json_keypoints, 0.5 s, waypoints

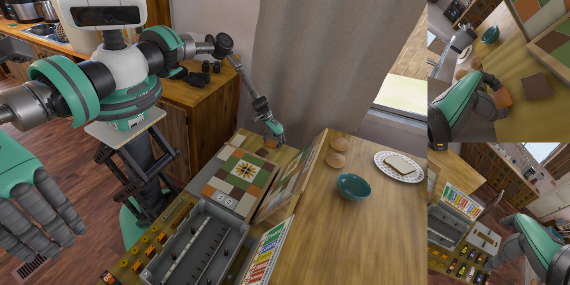R 408 -435 1291, 0 0 -100, 100 0 0, 96, tips 15 -12 123, 21 106 124, 4 106 125, -13 107 122, -28 104 102. L 493 430 815, 0 1 -100, -100 -2 0, 48, tips 15 -15 125, 24 -78 126, 7 -78 126, -10 -40 65, -21 -39 59. Base. Camera 680 -458 1556, -39 64 -66, 85 53 2
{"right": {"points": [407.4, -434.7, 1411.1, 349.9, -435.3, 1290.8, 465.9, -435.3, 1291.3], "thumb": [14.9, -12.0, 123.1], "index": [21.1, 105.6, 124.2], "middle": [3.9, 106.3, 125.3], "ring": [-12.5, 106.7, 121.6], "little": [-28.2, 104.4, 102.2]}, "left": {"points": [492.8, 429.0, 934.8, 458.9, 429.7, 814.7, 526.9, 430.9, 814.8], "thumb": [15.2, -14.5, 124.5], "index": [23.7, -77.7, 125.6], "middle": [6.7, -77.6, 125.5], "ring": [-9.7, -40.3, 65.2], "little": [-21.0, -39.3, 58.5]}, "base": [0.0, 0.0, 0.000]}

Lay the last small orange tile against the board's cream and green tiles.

{"right": {"points": [407.6, -434.6, 1411.0, 350.2, -435.2, 1290.8, 466.2, -435.2, 1291.3]}, "left": {"points": [467.2, 389.8, 965.5, 440.6, 390.6, 845.6, 492.8, 391.5, 845.4], "thumb": [15.3, -29.1, 122.4], "index": [23.6, -69.7, 124.6], "middle": [6.6, -69.7, 123.5], "ring": [-9.6, -40.0, 59.5], "little": [-20.2, -40.3, 55.0]}, "base": [-0.1, 0.0, 0.000]}
